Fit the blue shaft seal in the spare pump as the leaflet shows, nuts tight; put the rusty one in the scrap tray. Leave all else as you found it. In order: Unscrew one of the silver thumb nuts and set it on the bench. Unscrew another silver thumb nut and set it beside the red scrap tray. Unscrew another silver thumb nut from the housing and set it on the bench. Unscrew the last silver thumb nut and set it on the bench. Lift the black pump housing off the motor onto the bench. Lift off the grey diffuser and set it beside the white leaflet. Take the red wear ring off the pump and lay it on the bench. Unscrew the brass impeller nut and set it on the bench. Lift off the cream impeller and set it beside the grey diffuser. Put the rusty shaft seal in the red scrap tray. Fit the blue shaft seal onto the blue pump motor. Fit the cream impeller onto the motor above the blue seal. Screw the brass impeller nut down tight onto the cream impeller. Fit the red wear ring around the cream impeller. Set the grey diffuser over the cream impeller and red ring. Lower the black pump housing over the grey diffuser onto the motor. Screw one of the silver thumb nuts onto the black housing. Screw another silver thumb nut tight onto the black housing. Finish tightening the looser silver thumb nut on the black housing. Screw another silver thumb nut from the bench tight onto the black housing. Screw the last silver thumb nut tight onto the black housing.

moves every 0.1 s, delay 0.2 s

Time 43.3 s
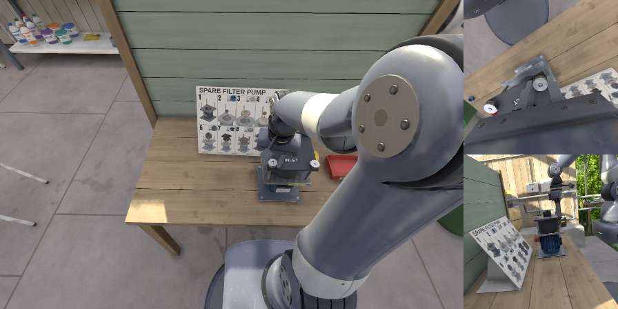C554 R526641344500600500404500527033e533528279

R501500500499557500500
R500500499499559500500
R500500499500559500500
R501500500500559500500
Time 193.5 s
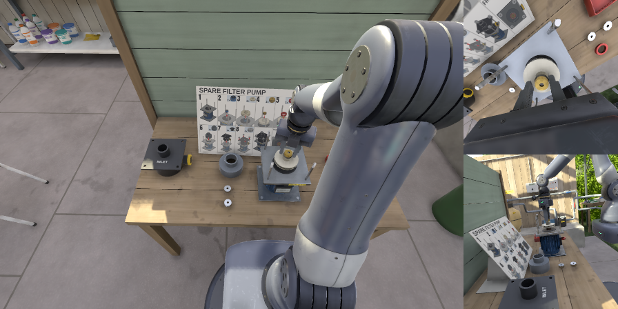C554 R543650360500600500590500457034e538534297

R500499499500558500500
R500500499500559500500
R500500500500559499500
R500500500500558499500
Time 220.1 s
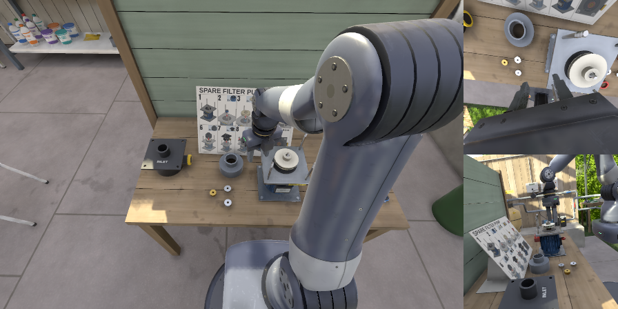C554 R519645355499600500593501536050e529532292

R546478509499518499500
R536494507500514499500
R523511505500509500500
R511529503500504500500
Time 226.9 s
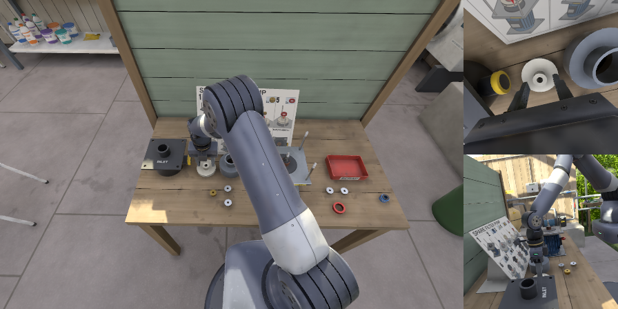C554 R467691375500600500600500500050e496570328

R532452492
R536453491
R538456490
R540459490
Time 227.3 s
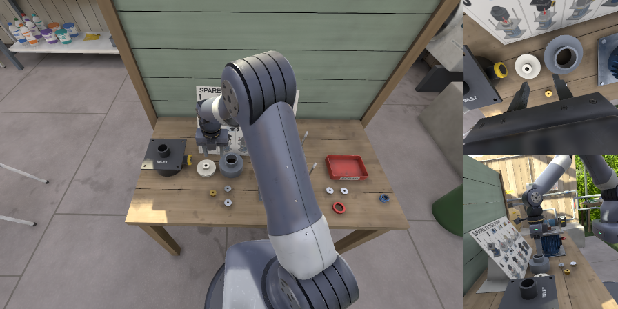C554 R478670373500600500600500500050e505554319

R543460490
R544462490
R544464490
R546465489
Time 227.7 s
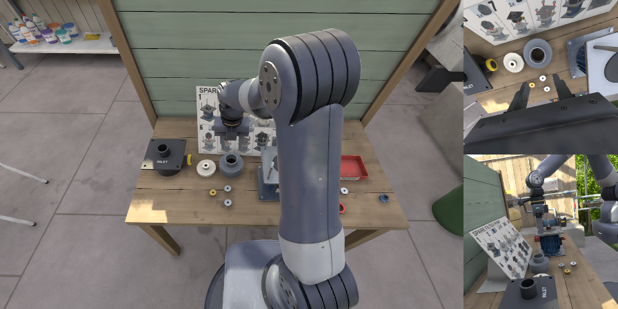C554 R496652369499600500600501500050e518541308

R548467489
R548469489
R549472489
R551478488
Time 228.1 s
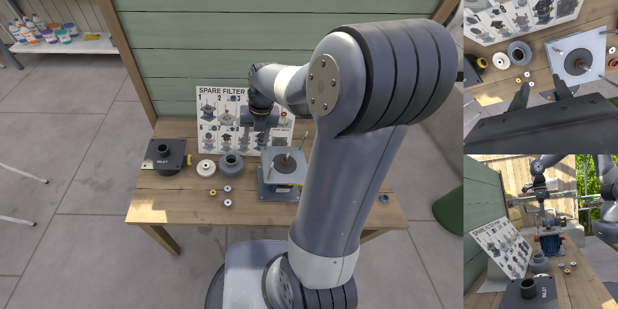C554 R516637365500600500600500500050e528534295

R550487488
R540502491
R527518495
R514536497
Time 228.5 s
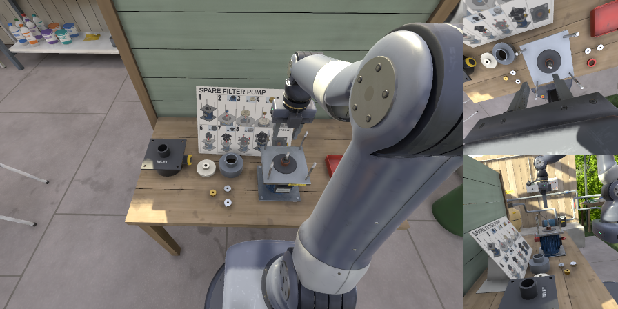C554 R538629360500600500600500499050e535530286

R505548499
R500552500
R500549500
R500537499
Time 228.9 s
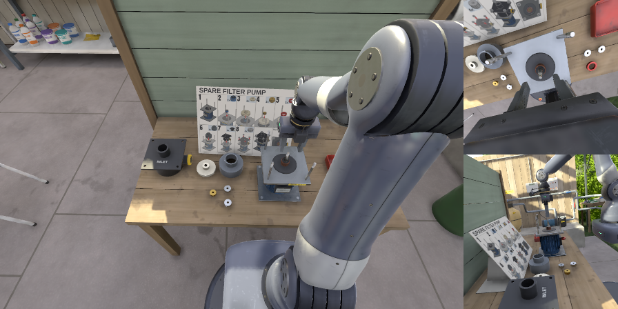C554 R543646359500600500600500500050e538532293

R500523499
R500513499
R500508500
R500504500
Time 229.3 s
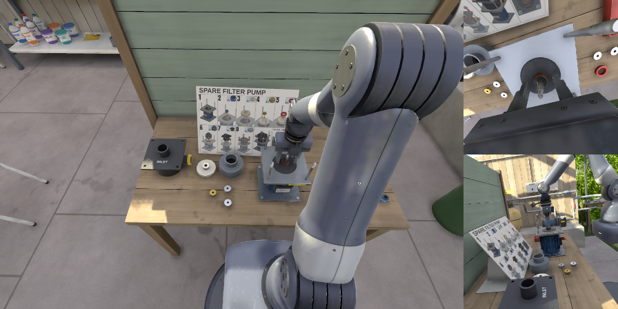C554 R543661359500600500600500500050e539537304

hold
hold
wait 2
R501499499500500500492
R501499499500500500460
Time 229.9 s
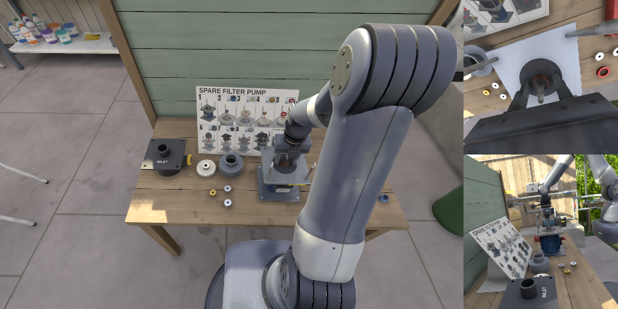C554 R543663360500600500600500500050e539538306

R501500500500500500460
R500500500500500500463
hold
hold
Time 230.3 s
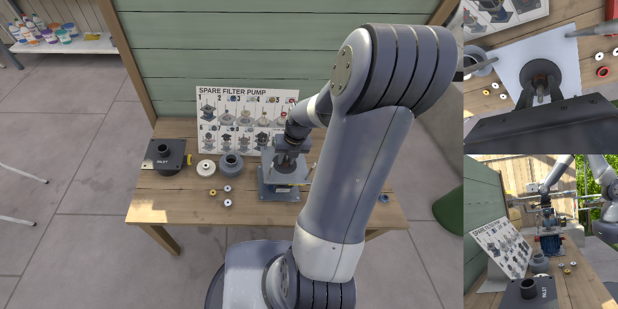C554 R543663360500600500600500500030e539538306

hold
R500499500
R500495500
R500491499
R500488499
R501487500
R501483500
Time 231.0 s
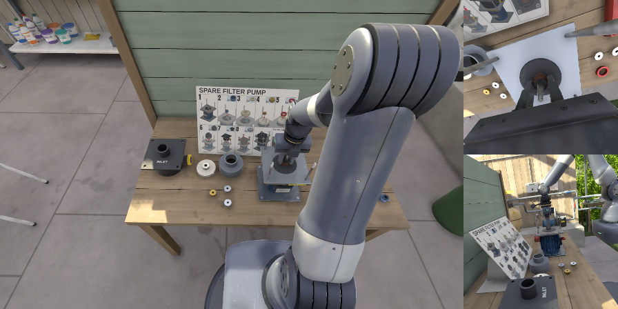C554 R543661359500600500600500500029e539538305

R500481499
R500473499
R500462499
R501451500
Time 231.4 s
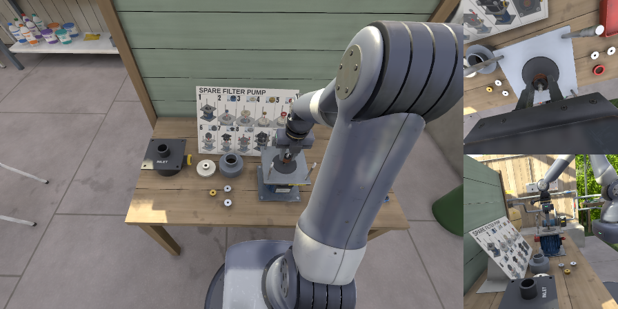C554 R543656359500600500600500500029e538536301

R502446499500501501500
R509459501500502501500
R518473503500504500500
R533491507500506500500
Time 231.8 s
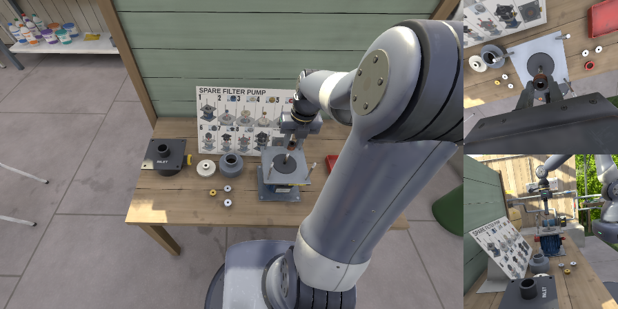C554 R543636360500600500600500499029e538531289

R546506510500507500500
R553519512499509500500
R552525512500510499500
R550529511500511499500
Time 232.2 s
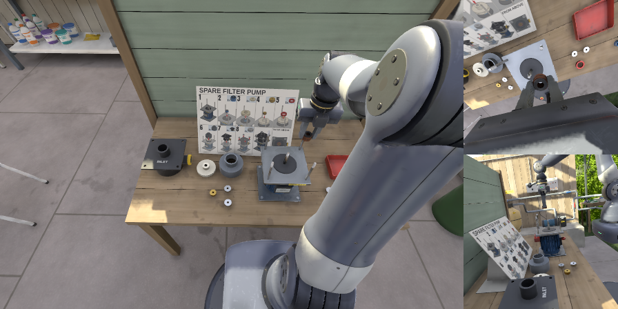C554 R557630363499600500600501491029e542531290

R549532511500512499500
R547534510500512499500
R547536510501512499500
R546538510501512499500
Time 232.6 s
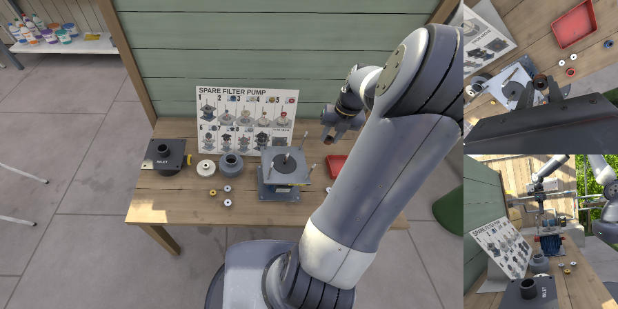C554 R579643368499600499597501474029e552538302

R544539510500512500500
R542540510500511500500
R540541509501510499500
R538544508501510499500
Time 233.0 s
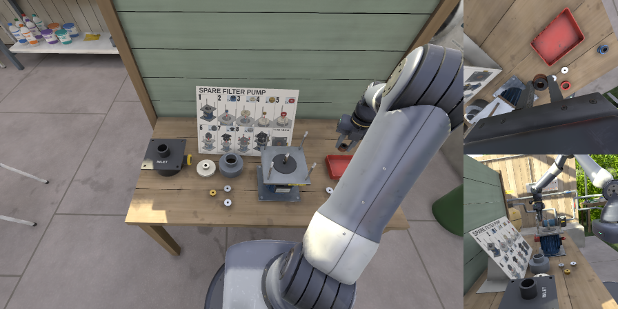C554 R599659373499600500590501457029e566550314

R533545507500509499500
R521540505500506499500
R511531502501503500500
R504517501501502500500
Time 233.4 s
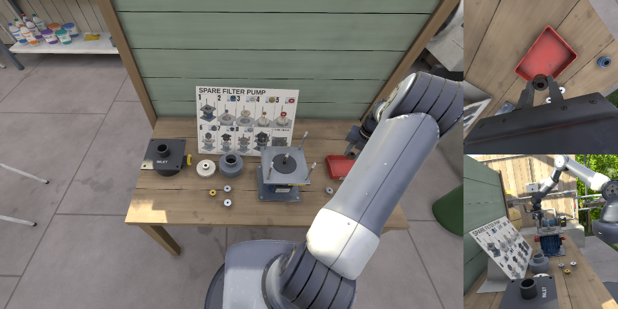C554 R616678377499600500583500444029e578566323

hold
hold
hold
R499499499
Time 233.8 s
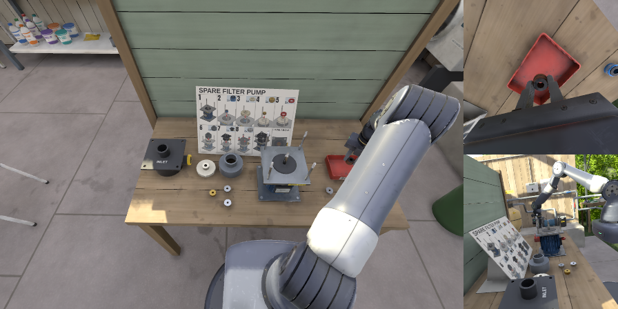C554 R619687378500600500581501441029e582573325

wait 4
R499499499
hold
hold
hold
R499509500
R499519500
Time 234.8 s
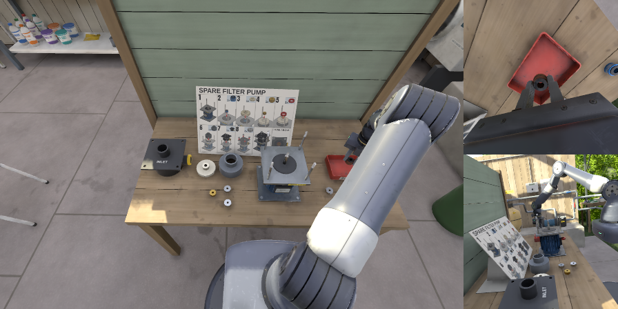C554 R619687378500600500581501441029e582573325

R499524500
R500523499500500499500
R500517499
R500509499
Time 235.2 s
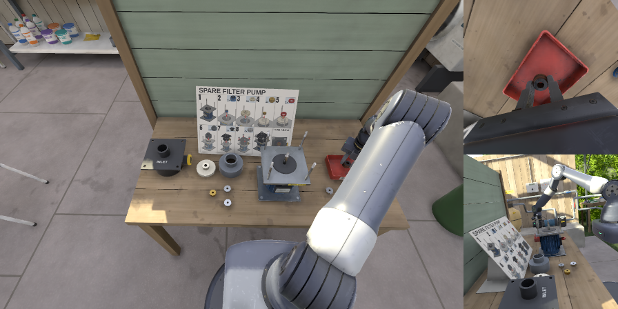C554 R618695378500600500581500441029e583577327

R499505499
R499503499
hold
R500501499
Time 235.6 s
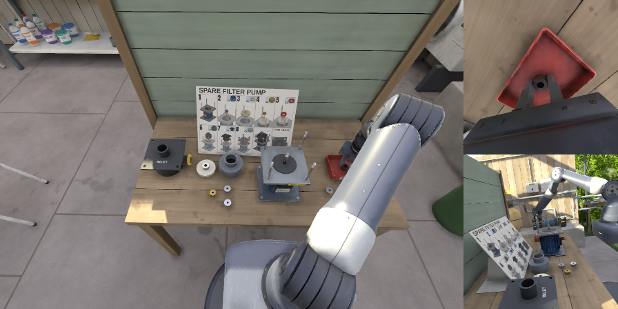C554 R618700378500600500581500441029e584581329

hold
hold
R500499499
hold
hold
hold
R499499500500500500513
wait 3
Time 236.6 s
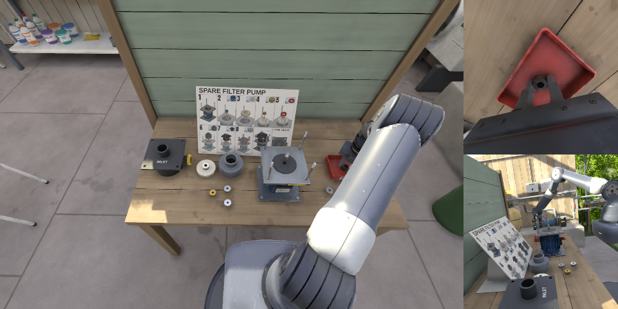C554 R618700378500600500581500441033e584581329

R500496499
R500488499
R500477499500499500508
R501466498
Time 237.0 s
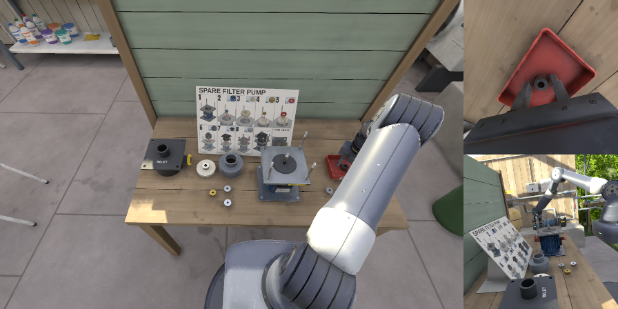C554 R618699378500600500581500441042e584581329

R505462492500497500500
R514465482500495500500
R522471471500493500500
R529480464500491500500
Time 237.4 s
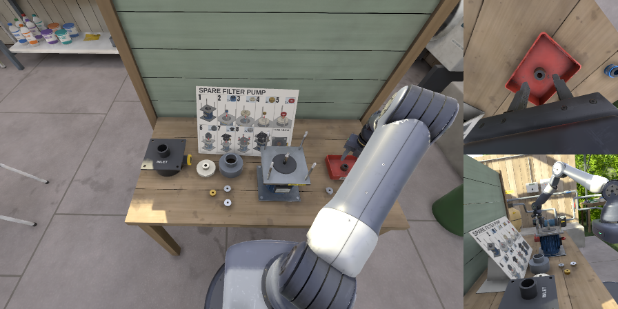C554 R620687377500600500582500443050e582572324

R532489460500490501500
R533497458500490501500
R532504459500490500500
R530511462500491499500
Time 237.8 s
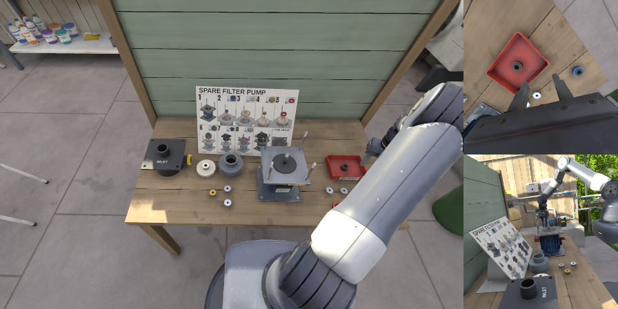C554 R632677362500600500589500454050e587565314

R525517468500493499500
R515520480500495500500
R506518491
R502509497500499499500
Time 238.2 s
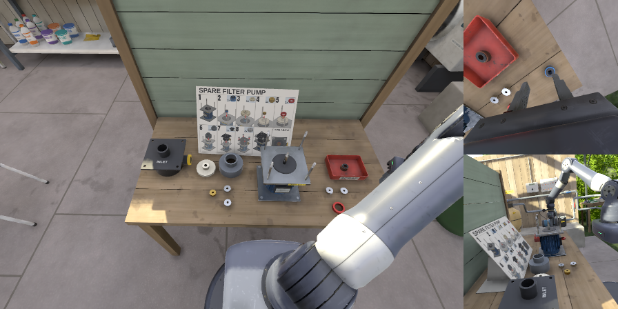C554 R645682346500600500594500467050e595567307

hold
R499499500
hold
hold
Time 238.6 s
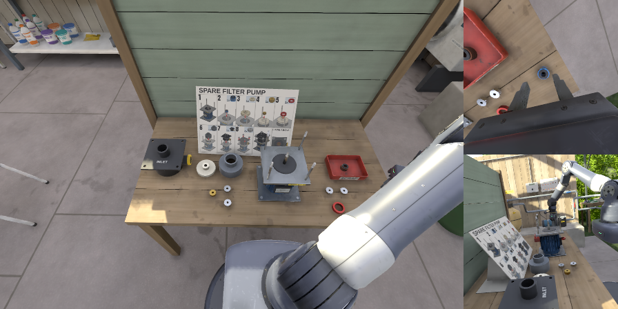C554 R647687344500600500595500469050e598570307

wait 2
R502512497
R504524495
R503528496
R500523498
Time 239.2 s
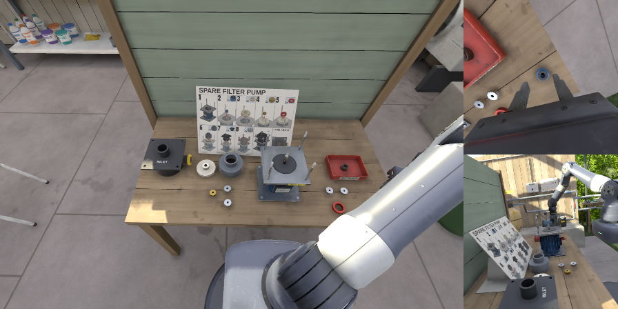C554 R648691343500600500595500469050e598571307

R500516499
R500509499
R500504500
R499501500
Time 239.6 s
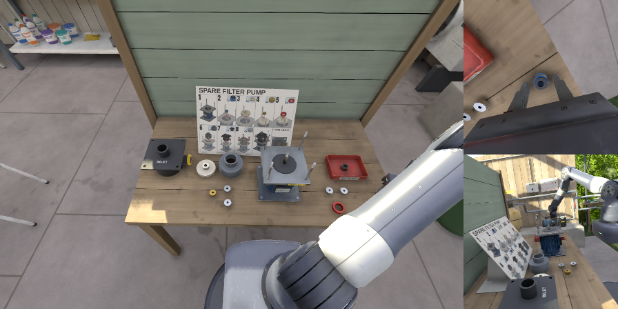C554 R648700342500600500595500469050e602578308

hold
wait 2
R499499499499500500492
R499499499499500500460
R499500499500500500460
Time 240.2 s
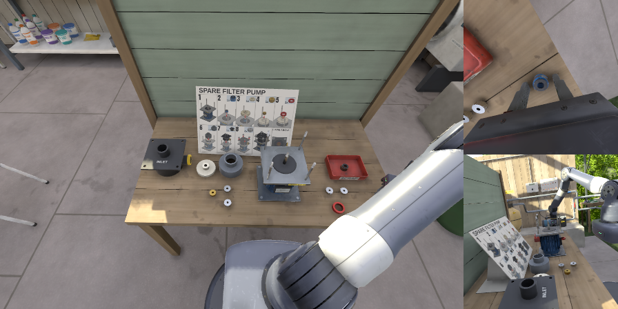C554 R648701342500600500595500469050e602579309

R500500499500500500461
hold
hold
hold
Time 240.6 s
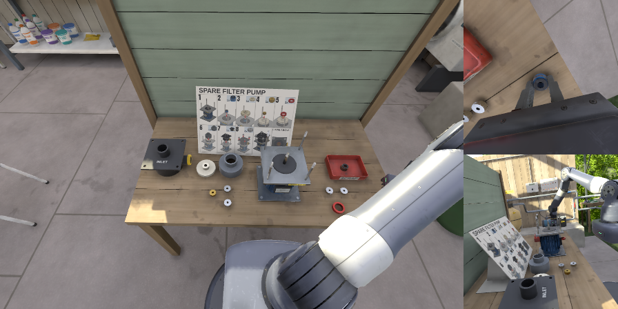C554 R648701342500600499595500469029e602579309

R499498500
R499489500
R497477500
R487464501
R477456504
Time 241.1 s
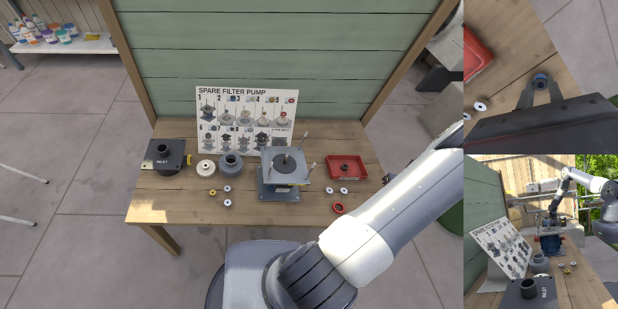C554 R648698342500600499595500469029e602578309

R467453506
R460455506
R455457507500499501500
R453460508
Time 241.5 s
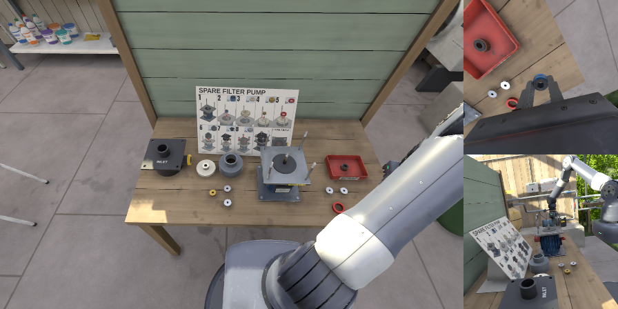C554 R637679344501600500595499469029e592563306

R452462509
R451464508500499500500
R450466508
R450468509500499501500
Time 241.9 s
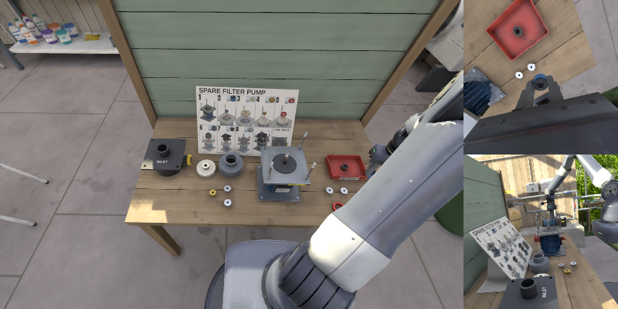C554 R616661348500600500595500470029e575547302

R449469509
R447469509
R447471509500499500500
R447473509
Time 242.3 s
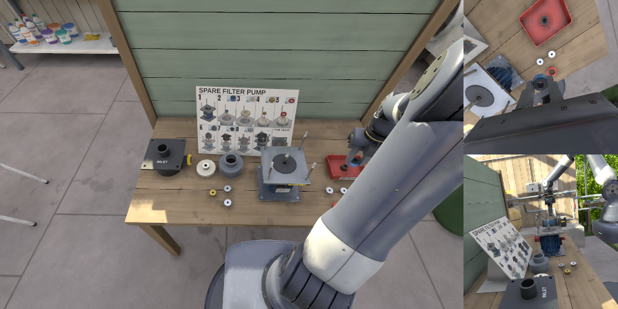C554 R594647351500600500596500471029e559537296

R445475510500499501500
R445478510
R444482511
R445487511500499501500
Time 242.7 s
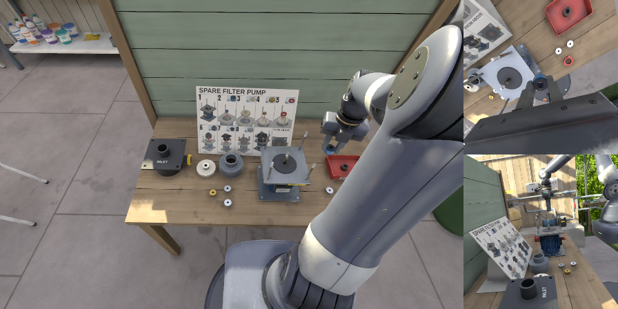C554 R570636355501600500596499473029e546532289

R451498509
R461511507
R477524505
R492531502
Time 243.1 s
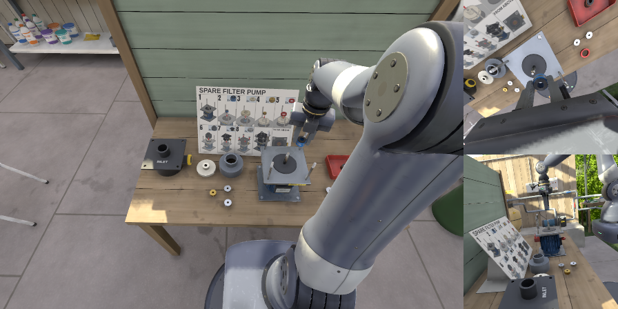C554 R547633359500600500596500474029e539530286

R499526500500500500500
R501516500
R501506500
hold
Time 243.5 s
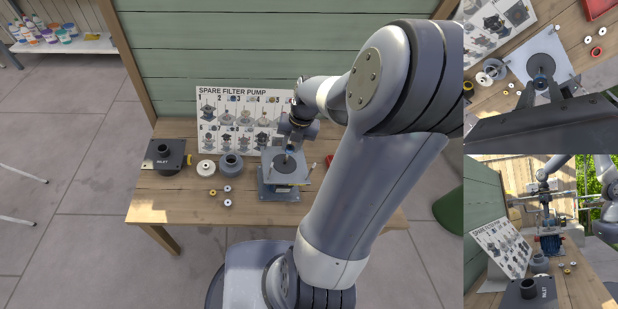C554 R543644360500600500596500474029e538532293

hold
R500500499
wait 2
R501500499
R501502499
R501504499
R500505499
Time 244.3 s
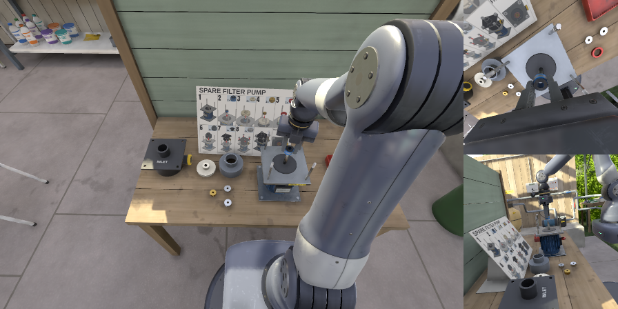C554 R543645360500600500596500474029e538533294

R500505499
R500505500
R501505500
R501505499
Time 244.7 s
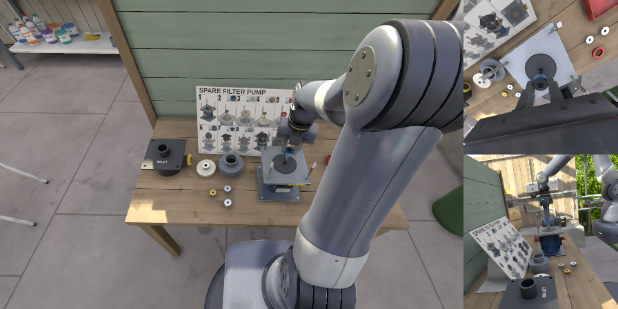C554 R543647360500600500596500474029e538533295

R500505499
R500504499
R500503499
R500502500
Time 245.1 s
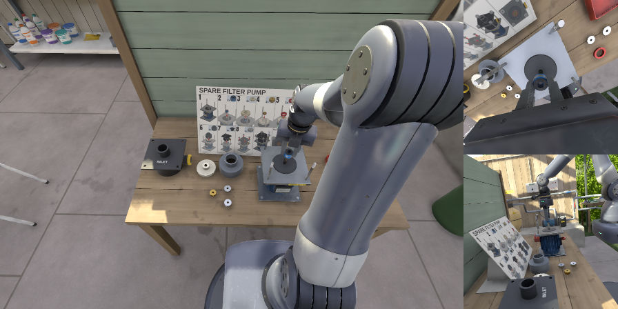C554 R543650360500600500596500474029e538534297

R500502500
R501502500
R501503499
R501503499
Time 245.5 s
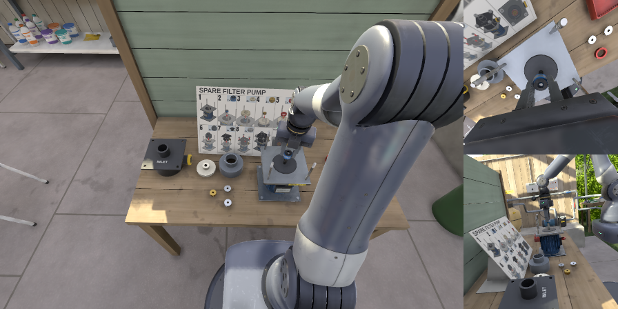C554 R543651360500600500596500474029e538534298

R500503499
R500500499
hold
hold
hold
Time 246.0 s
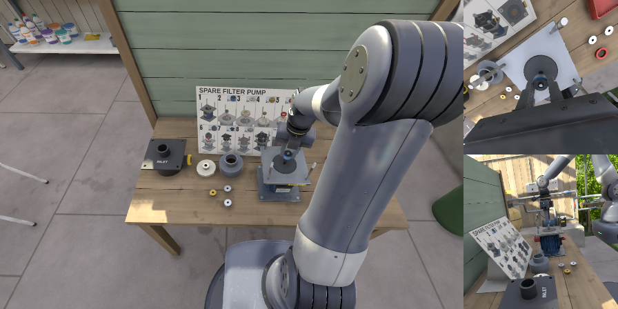C554 R543652360500600500596500474029e538535298

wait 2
R500506499
R500512499
R501516499
R501519499
R500520499
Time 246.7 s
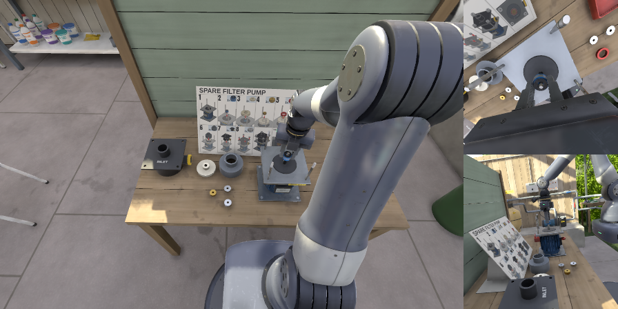C554 R543654360500600500596500474029e538535300

R500519499
R500516499
R501513499
R501511499
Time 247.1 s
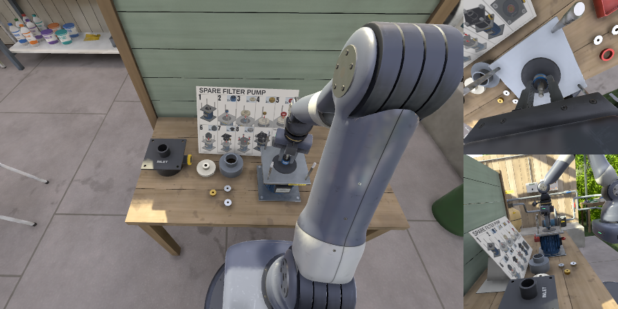C554 R543660360500600500596500474029e539537304

R500511499
R500511499
R500511499
R500512499
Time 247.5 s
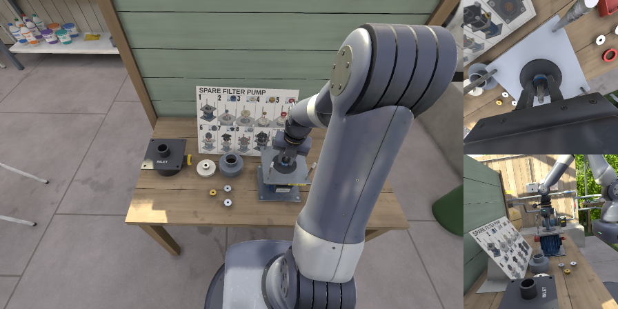C554 R543663360500600500596500474029e539538306

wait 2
R500511499
R500508499
R500505499
R500503499
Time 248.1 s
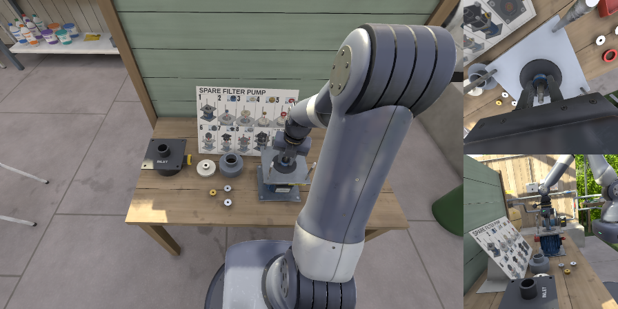C554 R543663360500600500597500474029e539539307

R500500499
hold
hold
hold
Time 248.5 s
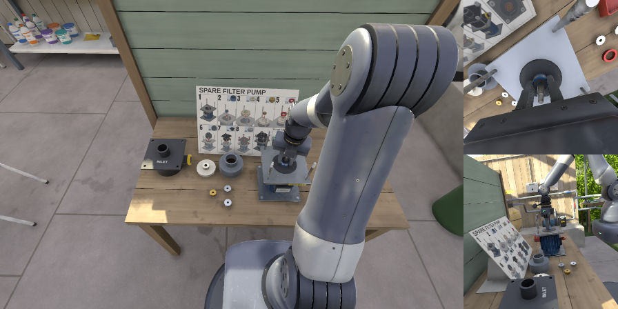C554 R543663360500600500597500474029e539538306

R500500499500500500521
hold
hold
hold
R501498500
